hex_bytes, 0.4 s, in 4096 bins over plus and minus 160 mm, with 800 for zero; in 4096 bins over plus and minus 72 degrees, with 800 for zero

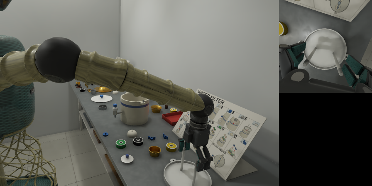R 231 466 609, 0 100 1, 35 1 -94, 112. Base. Camera 557, 1 31 95, 100 -4 0

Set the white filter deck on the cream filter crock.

7FF7FD807800800800479800800800
